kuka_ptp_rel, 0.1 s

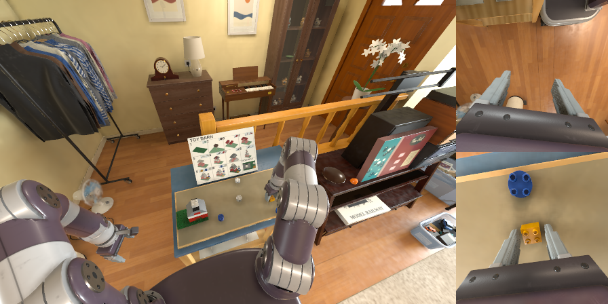R joints 33 37 38 86 1 19 -36, 382 -395 33, 1 0 -100, -4 100 0, 46. L joints 28 15 42 108 0 16 47, 322 327 101, -1 0 -100, -96 27 1, 76. Torso joints 741. Base. Camera 21 -25 821, 69 -21 -69, -29 -96 0

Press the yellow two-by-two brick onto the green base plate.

R: PTP_REL {A1 -0.03, A2 0.06, A3 -0.06, A4 -0.08, A5 -0.02, A6 0.11, A7 -0.20}
R: GRIP(6.4)
